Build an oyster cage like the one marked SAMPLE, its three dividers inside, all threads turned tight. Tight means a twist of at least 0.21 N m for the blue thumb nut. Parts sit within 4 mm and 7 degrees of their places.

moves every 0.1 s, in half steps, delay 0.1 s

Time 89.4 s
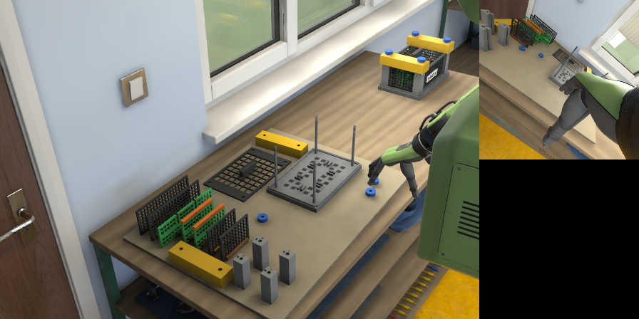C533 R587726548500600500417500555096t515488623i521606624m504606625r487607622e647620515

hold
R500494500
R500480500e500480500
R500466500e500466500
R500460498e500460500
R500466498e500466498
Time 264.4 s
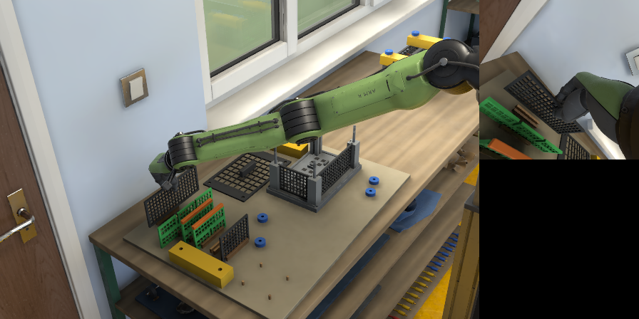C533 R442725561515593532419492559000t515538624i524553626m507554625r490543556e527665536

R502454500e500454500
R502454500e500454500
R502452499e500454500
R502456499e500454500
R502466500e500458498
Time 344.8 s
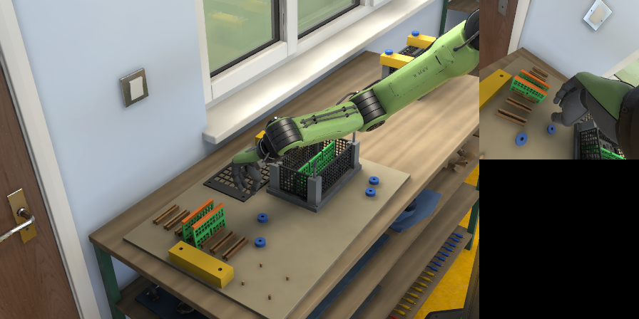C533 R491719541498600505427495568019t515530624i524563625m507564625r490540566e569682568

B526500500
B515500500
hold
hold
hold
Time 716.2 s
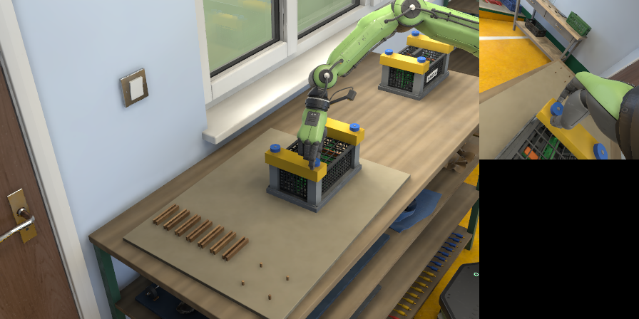C533 R539719572500600500461500408019t514523624i515570625m507544572r490541563e603639626

Rt500492500i499509501
Rt500492500
Ri500505500
hold
hold
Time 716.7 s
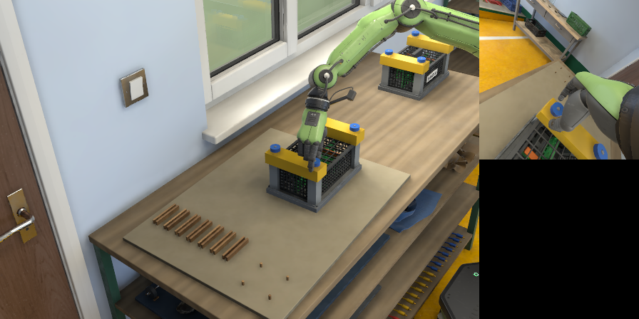C533 R539719572500600500461500408032t515515624i515579626m506543575r490540566e603639626

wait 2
R500498500
R500490500e500492502
R500476500e500476502
R502462500e500462502
R502450500e501454502
R502442500e501450502
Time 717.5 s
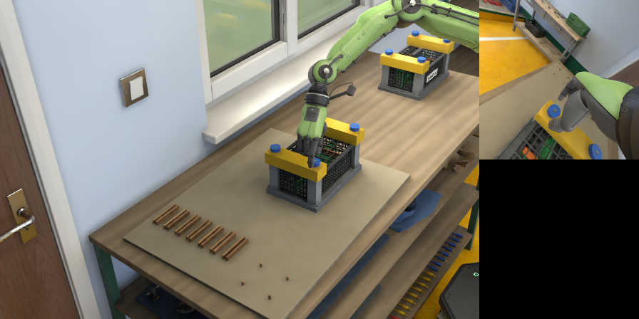C533 R539713572500600500461500408032t515515624i515579626m506543575r490540566e603632626

R502442500e501452502
R502448500e501452502
R502452500e500454500
R502452500e500454500
R502454500e500454500
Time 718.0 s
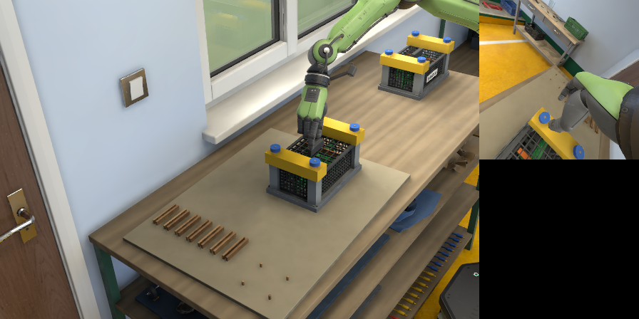C533 R539699572500600500461500408032t515515624i515579626m506543575r490540566e603619626

R502454500e500454500
R502454500e500454500
R502458500e500456500
R502468500e500462500
R502484500
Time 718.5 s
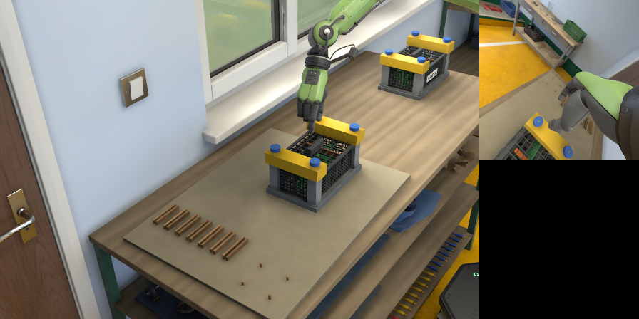C533 R539688572500600500461500408032t515515624i515579626m506543575r490540566e603607626

hold
hold
hold
hold
hold
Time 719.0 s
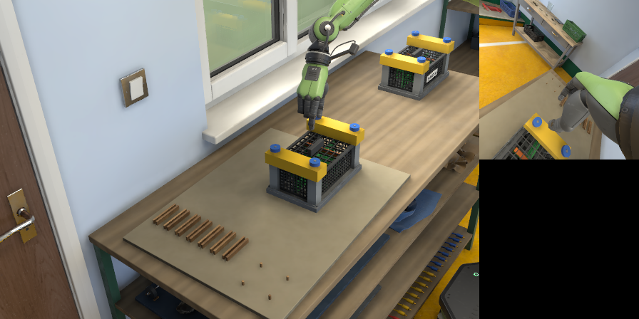C533 R539687572500600500461500408032t515515624i515579626m506543575r490540566e603607626

hold
hold
hold
hold
hold
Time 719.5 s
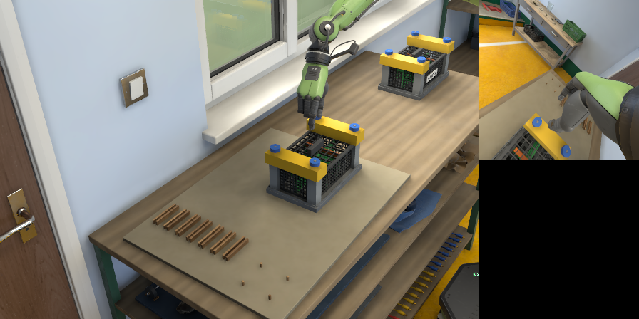C533 R539687572500600500461500408032t515515624i515579626m506543575r490540566e603607626

hold
hold
hold
hold
hold
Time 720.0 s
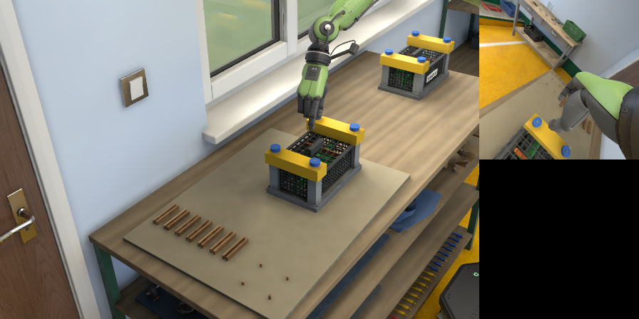C533 R539687572500600500461500408032t515515624i515579626m506543575r490540566e603607626

done
